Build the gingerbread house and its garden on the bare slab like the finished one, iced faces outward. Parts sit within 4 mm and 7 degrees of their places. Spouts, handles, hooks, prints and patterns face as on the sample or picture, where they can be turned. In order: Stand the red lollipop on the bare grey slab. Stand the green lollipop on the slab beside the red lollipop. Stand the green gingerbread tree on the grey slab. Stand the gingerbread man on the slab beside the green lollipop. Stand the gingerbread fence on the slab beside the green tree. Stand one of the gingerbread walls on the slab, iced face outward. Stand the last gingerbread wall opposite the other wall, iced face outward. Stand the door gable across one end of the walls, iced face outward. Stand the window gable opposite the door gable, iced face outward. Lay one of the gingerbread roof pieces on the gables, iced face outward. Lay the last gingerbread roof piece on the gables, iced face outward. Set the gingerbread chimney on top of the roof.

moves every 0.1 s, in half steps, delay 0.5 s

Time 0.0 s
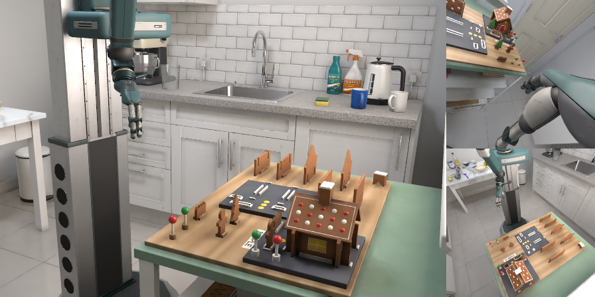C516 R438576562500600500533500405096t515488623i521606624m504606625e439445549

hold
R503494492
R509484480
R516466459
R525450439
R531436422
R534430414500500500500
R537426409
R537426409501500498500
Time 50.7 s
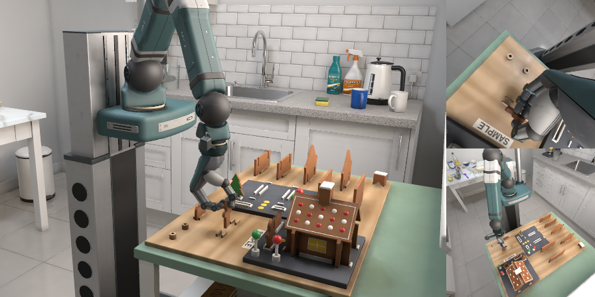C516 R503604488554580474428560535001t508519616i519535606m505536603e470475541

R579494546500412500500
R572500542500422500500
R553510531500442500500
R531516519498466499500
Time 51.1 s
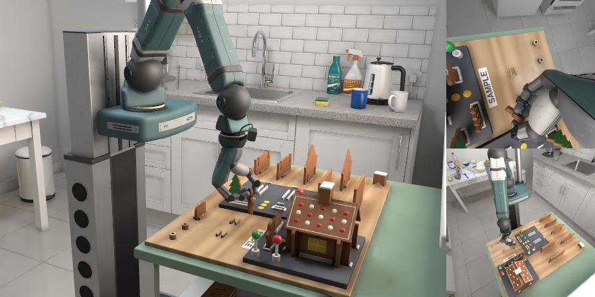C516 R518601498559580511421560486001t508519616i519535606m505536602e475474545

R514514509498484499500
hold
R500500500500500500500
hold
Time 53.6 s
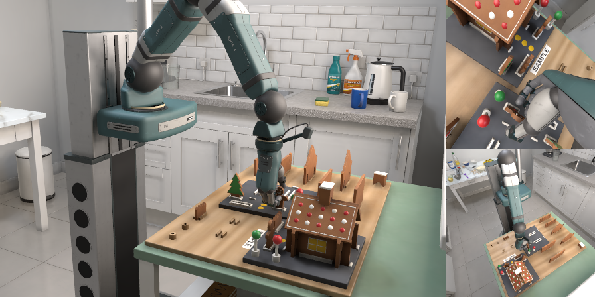C516 R537605512534580549457560433030t509504625i520561613m506536589e486480547

hold
Rt500502495i499500500
hold
Rt500500499i505494503m500495501
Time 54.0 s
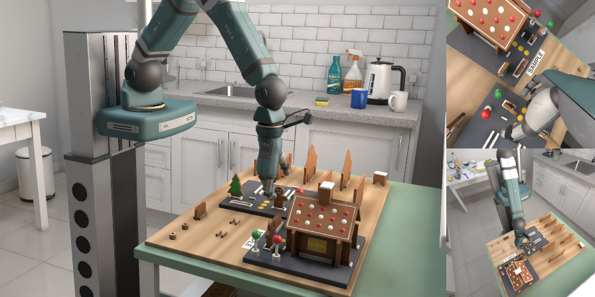C516 R537596512534580549457560433043t515504624i516582615m506542577e483475551

Ri505494504m500497503
Ri505492502m500498504
Ri504489500m500499505
Ri502489499m500498505
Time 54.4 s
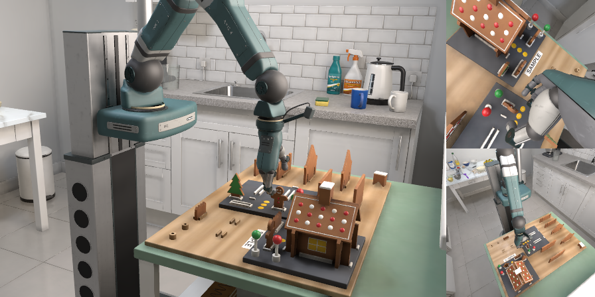C516 R537594512534580549457560433037t515511614i515583615m506544575e482474552

Ri501489499m500498504
Ri499489498m500498504
Ri499489498m500499505
Ri499490497m500499505
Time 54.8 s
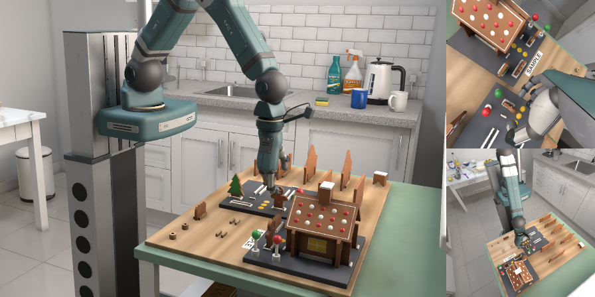C516 R537594512534580549457560433032t515511613i521575618m506540578e482474552

Ri499490497m500499505
Ri499490496m500499505
Ri499490496m500499505
Ri499490495m500500505
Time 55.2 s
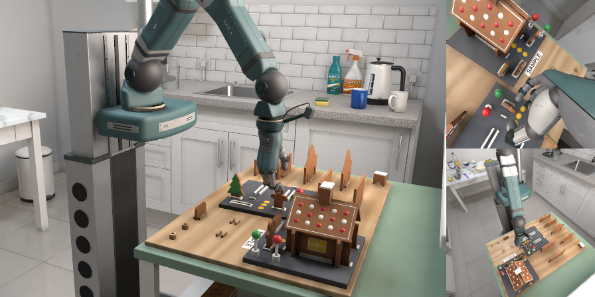C516 R537594512534580549457560433023t515511613i522560616m506538584e482474552

R498500499500502500500i499491495m500500505
R483502500500514500500i499491495m500500505
R462504500500532500500m500500505
R430508499500556500500m499500505
